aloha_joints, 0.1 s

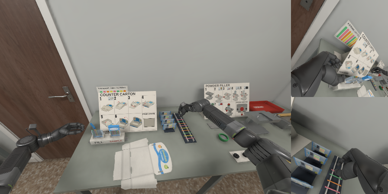R joints 50 53 -45 76 60 -51 26, 604 -389 905, 9 19 -98, 99 -13 6, 2, tips 15 34 125, 16 59 126, 6 44 74, -10 40 66, -21 39 60. L joints 39 39 -18 47 120 -70 -2, 566 316 931, -7 -98 -18, -99 5 14, 30, tips 15 -24 125, 21 -69 126, 4 -69 125, -12 -70 122, -27 -72 109. Torso joints 326. Base. Camera 90 -16 1439, 83 -15 -54, -18 -98 0
[0.676, 0.684, -0.314, 0.822, 2.096, -1.229, -0.029, 0.31, 0.015, -0.024, 0.125, 0.021, -0.069, 0.126, 0.004, -0.069, 0.125, -0.012, -0.070, 0.122, -0.027, -0.072, 0.109, 0.871, 0.926, -0.794, 1.327, 1.039, -0.892, 0.447, 0.02, 0.015, 0.034, 0.125, 0.016, 0.059, 0.126, 0.006, 0.044, 0.074, -0.010, 0.040, 0.066, -0.021, 0.039, 0.060, 0.326, 0.000, 0.000, 0.000]

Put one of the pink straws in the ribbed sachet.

[0.674, 0.686, -0.313, 0.826, 2.097, -1.229, -0.029, 0.31, 0.015, -0.025, 0.125, 0.021, -0.069, 0.126, 0.004, -0.069, 0.125, -0.012, -0.070, 0.122, -0.027, -0.071, 0.109, 0.878, 0.879, -0.795, 1.165, 1.080, -0.872, 0.364, 0.02, 0.015, 0.034, 0.125, 0.015, 0.060, 0.126, 0.006, 0.044, 0.074, -0.010, 0.040, 0.066, -0.021, 0.039, 0.060, 0.326, 0.000, 0.000, 0.000]
